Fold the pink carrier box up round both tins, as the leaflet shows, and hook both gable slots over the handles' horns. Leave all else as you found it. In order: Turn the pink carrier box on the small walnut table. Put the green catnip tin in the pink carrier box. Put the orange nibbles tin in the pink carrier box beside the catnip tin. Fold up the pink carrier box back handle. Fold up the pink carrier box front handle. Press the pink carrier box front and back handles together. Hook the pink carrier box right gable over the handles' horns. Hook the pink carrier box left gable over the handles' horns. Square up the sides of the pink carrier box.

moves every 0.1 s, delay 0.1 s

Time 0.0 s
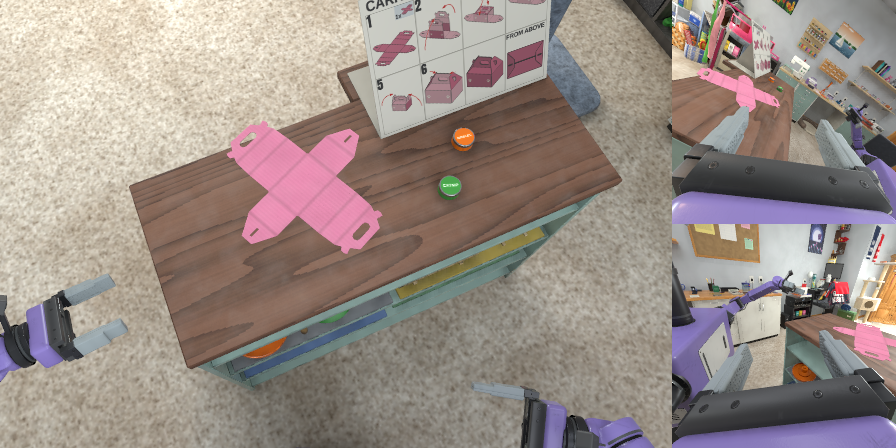C568 R552714255402507517515476596094e627764185 L413711300588507548547462420094e361747200

hold
R500498500 L500498500
R500494500e500494500 L500494500e500494500
R500487500e500487500 L500487500e500487500
R500480500e500480500 L500480500e500479500
R500474499e500475501 L500474500e500475501
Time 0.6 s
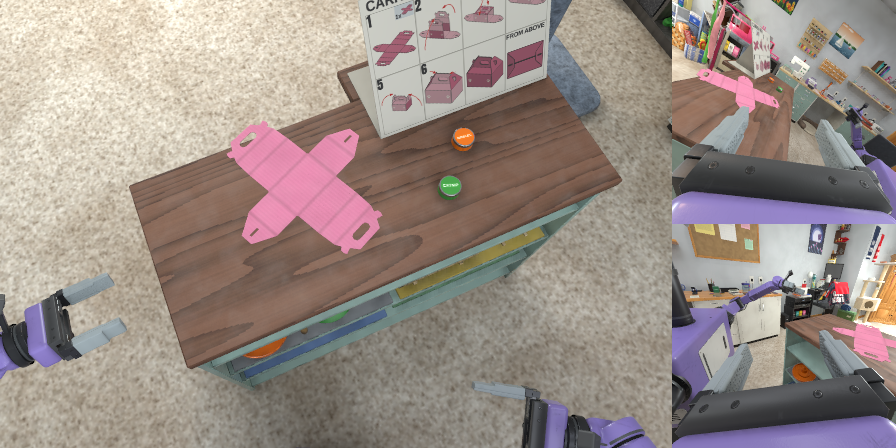C568 R552712255402507517515477596094e627762185 L413709300588507548546462420094e361745200

R500469500e501471502 L500470500e500473502
R500470500e501472501 L500470500e500473501
R500471500e501472501 L500471500e500473501
R500475500e500475500 L500475500e500475500
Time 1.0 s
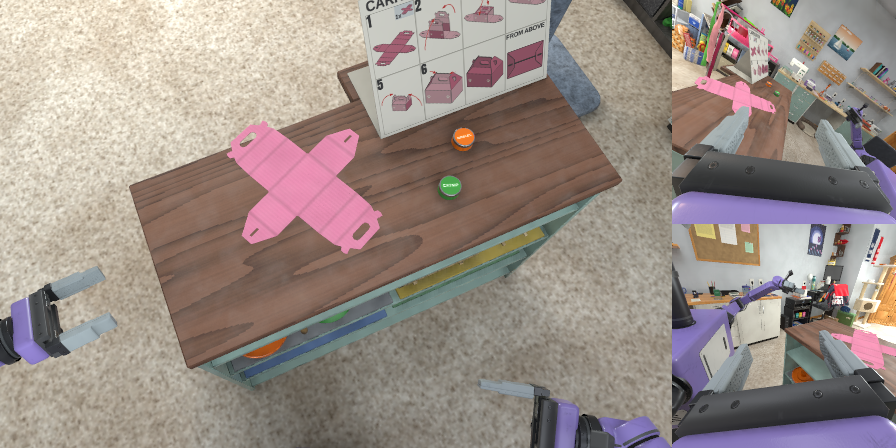C568 R552702255402507517515477596094e627753186 L413700300588507548546462420094e361736200

R500477500e500477499 L500477500e500476500
R500477500e500477500 L500477500e500477499
R500477500e500477500 L500477500e500477500
R500477500e500477500 L500477500e500477500
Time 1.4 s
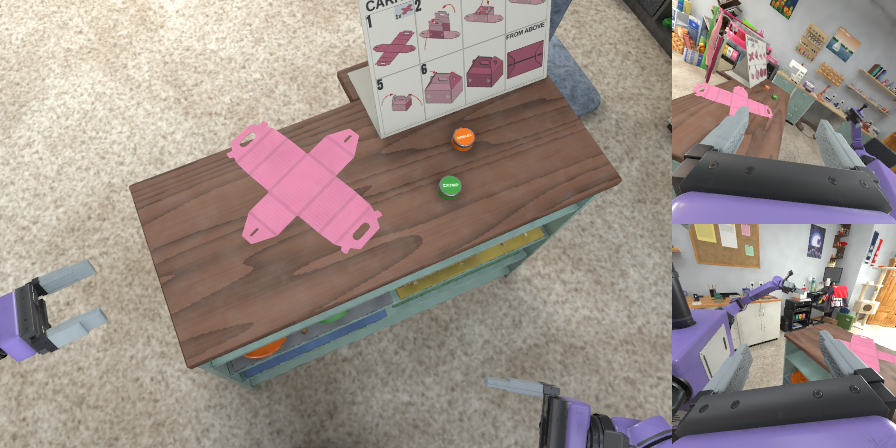C568 R552693255402507517515476596094e627744186 L412691300588507548547462420094e361727200

R500477500e500477500 L500477500e500477500
R500478500e500478499 L500477500e500477500
R500477500e500478500 L500477500e500477500
R500478500e500478499 L500478500e500478499
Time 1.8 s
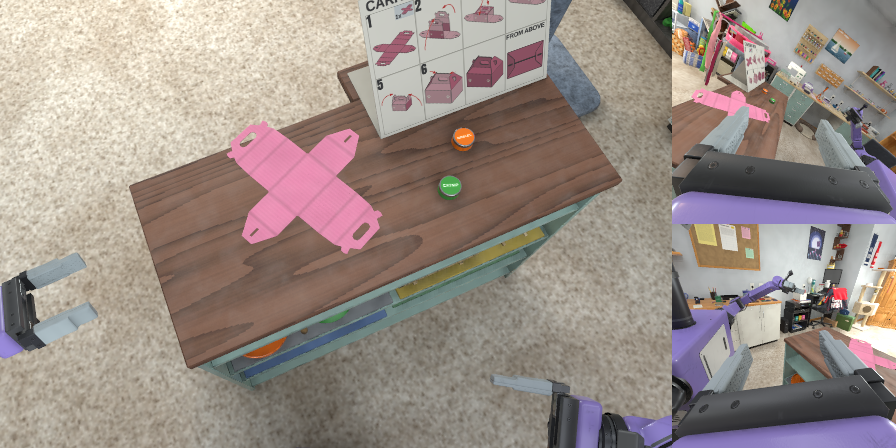C568 R552685255402507517515476596094e627736186 L412683300588507548547462420094e361719200

R500477500e500477500 L500477500e500477500
R500477500e500477499 L500477499e500477500
R500477499e500477500 L500477499e500477500
R500479500e499479499 L500479500e500478499
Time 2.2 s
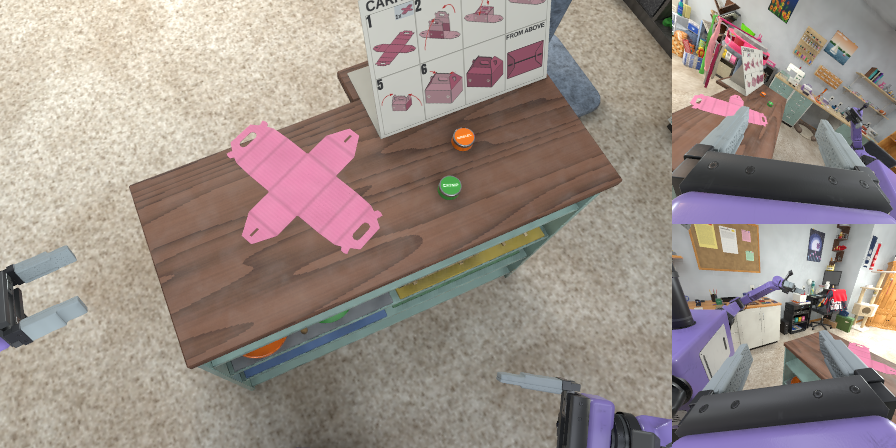C568 R552677255402507517515476596094e627728186 L412675300588507548547462420094e361710200

R500485500e498483497 L500485500e500481498
R500491500 L500491500
hold
hold
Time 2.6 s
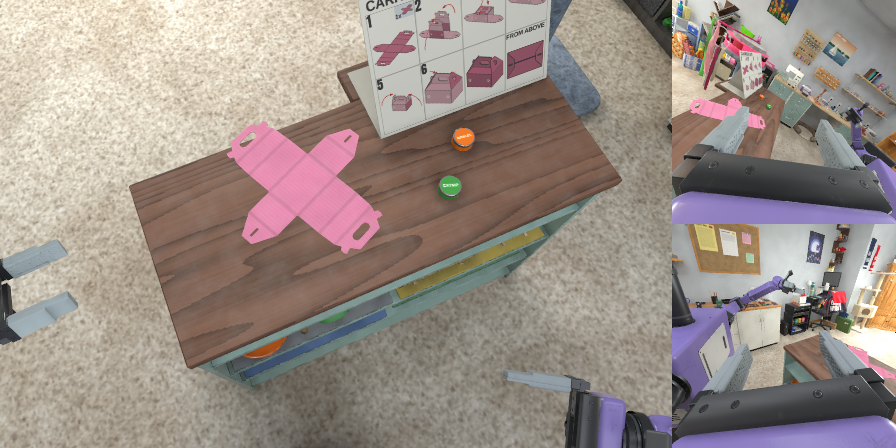C568 R552671255402507517515476596094e627721185 L413668300588507548547463420094e361704200

hold
hold
R500500500
hold
B507500500
